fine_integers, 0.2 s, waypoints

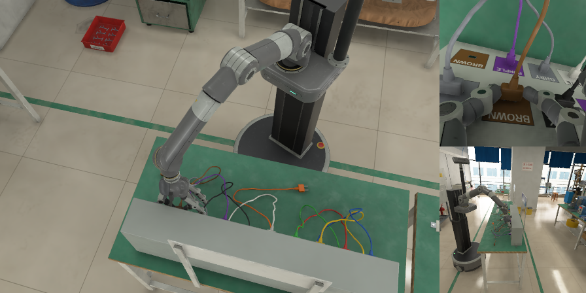R 804 11 985, 19 19 -96, -59 81 4, 30, tips 0 -29 175, 30 101 173, 0 25 178, -30 103 172. Base. Camera 1091 554 2471, -35 -35 -87, -64 77 -5
80362,1072,98534,-8854,27506,1832,2992,0,-2862,17489,3034,10126,17302,0,2460,17758,-3034,10319,17216,0,0,0

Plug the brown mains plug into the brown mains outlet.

80398,1104,98596,-8833,27485,1788,3619,0,-3162,17589,3034,12326,15802,0,2960,17758,-3034,11919,16116,-16,0,-1
